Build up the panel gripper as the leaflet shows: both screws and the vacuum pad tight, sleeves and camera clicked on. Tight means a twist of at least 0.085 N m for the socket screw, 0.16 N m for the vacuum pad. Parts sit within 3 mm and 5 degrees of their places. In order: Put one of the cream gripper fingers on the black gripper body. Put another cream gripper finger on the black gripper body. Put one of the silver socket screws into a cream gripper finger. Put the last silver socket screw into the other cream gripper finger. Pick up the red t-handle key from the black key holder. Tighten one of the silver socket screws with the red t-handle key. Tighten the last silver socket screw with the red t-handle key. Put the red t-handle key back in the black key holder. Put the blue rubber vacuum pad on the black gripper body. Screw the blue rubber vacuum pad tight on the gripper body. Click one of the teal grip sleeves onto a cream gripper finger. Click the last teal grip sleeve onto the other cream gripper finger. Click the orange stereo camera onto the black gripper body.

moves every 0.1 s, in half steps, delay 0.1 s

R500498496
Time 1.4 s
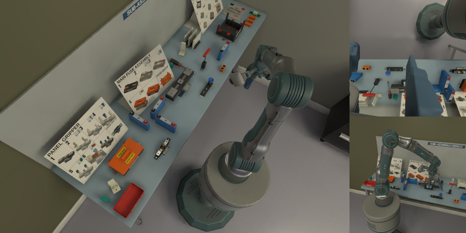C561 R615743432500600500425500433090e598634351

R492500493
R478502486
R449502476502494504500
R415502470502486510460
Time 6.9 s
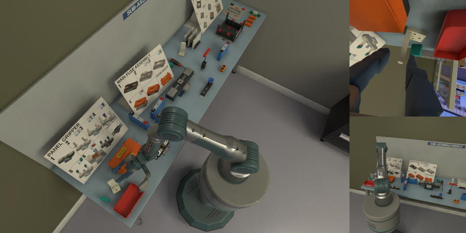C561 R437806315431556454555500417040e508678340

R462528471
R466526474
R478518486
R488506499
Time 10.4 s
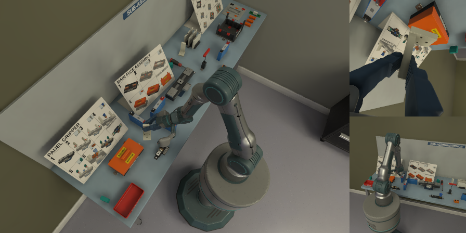C561 R474773381417556495506500400013e551648364

R573492612502524499500
R573494612502524499500
R570496611500522500500
R570500611500522500500
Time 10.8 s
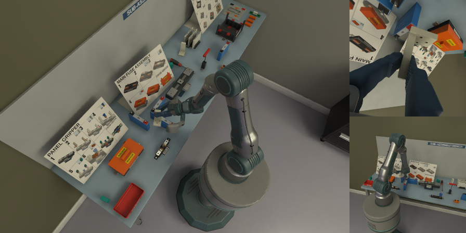C561 R489772403417556508490500400013e561647372

R571500612502524499500
R570502611502524499500
R570504611502522499500
R570508611500522500500
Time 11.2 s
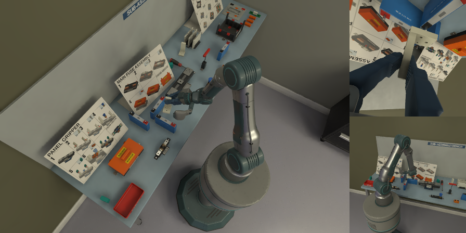C561 R503772426419556520475500403013e570648379

R570510611502522499500
R567514610502524499500
R567518608502524499500
R562522603500522500500
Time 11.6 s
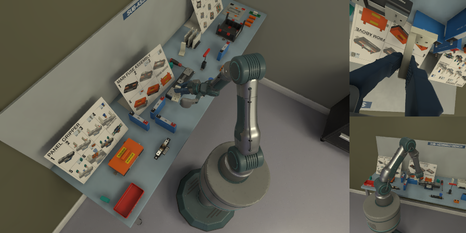C561 R518775448423556532461500408013e577653388

R552528591500518500500
R537530573502516499500
R520528546
R506522522
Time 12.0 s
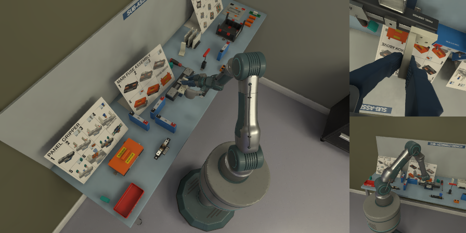C561 R529780467428556541450499413013e582660397

R500512504
hold
hold
hold
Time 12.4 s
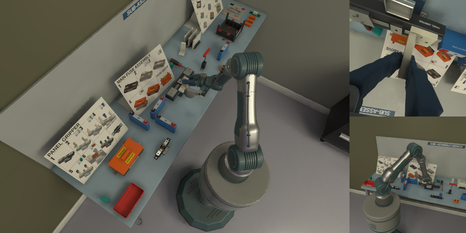C561 R530784470429556543448500414013e582663400

hold
hold
R498496496
R497496495
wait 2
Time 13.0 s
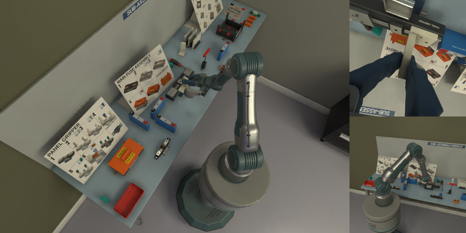C561 R529784470429556543448500414013e581663400

hold
R492498497
R482500495
R466502494
R456504492501502502500
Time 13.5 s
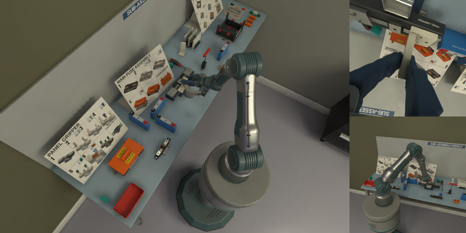C561 R528784470429556543449500414013e580663400

R452504492
R452504492501502502500
R455502493
R458502491
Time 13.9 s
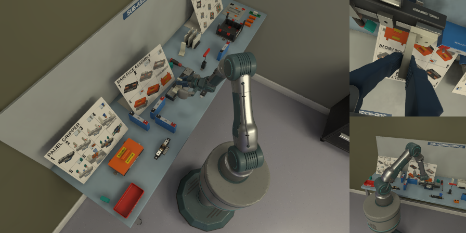C561 R518785469429555544448500415013e574664400

R470502492
R481500493501502502500
hold
R498496496
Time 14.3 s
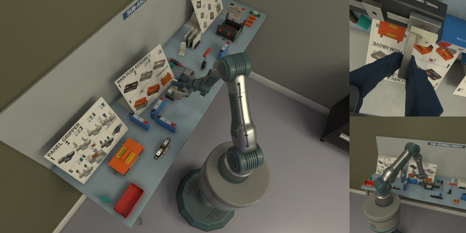C561 R512787469429555544447500415013e570666400

hold
hold
R499500498500498500500
R499504498
R501506497500498500500
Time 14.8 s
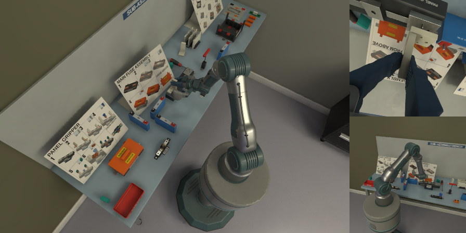C561 R511787468429554544447500415013e569666400

R500506496
R500506496
R499506498
R499506498
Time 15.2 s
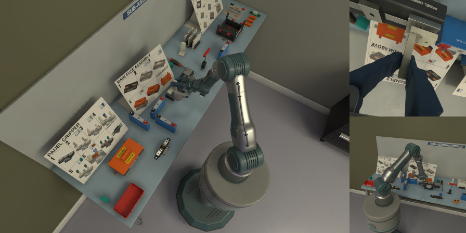C561 R511789468428554544448500415013e569667402

R499510498
R499514498
R499498498
hold
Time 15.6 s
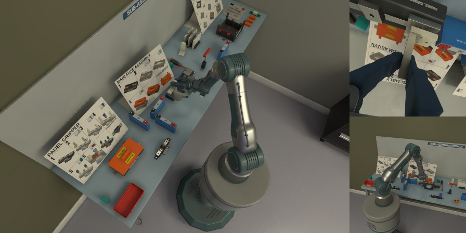C561 R511789469428554544448499415013e569668402

hold
hold
hold
hold
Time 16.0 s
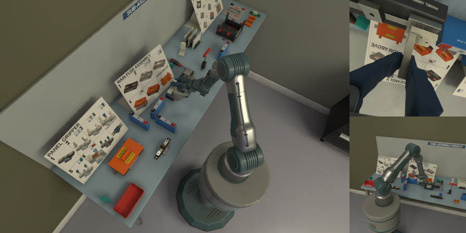C561 R511789469428554544448500415013e569667402

hold
R500496496
R502494495
R502494495500502500500
hold
R500500496
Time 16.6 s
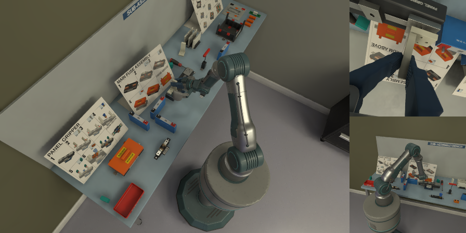C561 R512788468429554544447500415013e569667401

R500502496
R501504497
R501508497
R501510497
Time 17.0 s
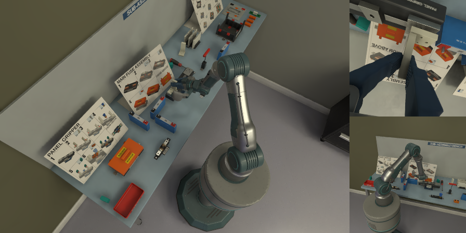C561 R512789468429554544447500415013e569667402

R501514497
R499498498
hold
hold
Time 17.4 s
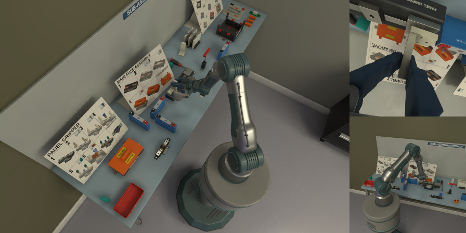C561 R512789468428554544447499415013e569667402

hold
hold
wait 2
R500494496
hold
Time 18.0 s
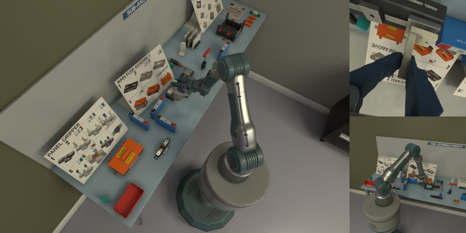C561 R512789468429554544447500415013e569667402

R498494496
R496498497
R497500499
R499502498
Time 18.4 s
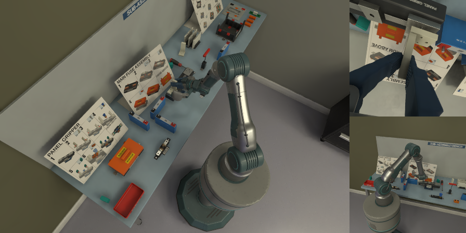C561 R511788468429554544447500415013e569667401

R501504497
R501508497
R501512497
R499498498500500500500
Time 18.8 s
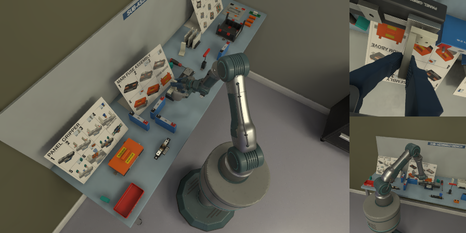C561 R511789468428554544447499415013e569667402

hold
R499498498502500499500
R500498496
hold
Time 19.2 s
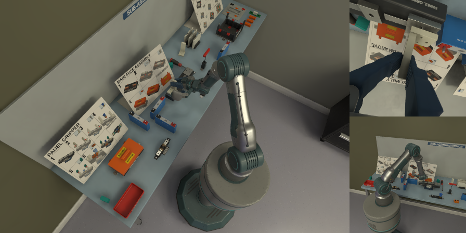C561 R511789469429554544447499415013e569667402

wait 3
R500496496
R505494496
R506494495
R506496495
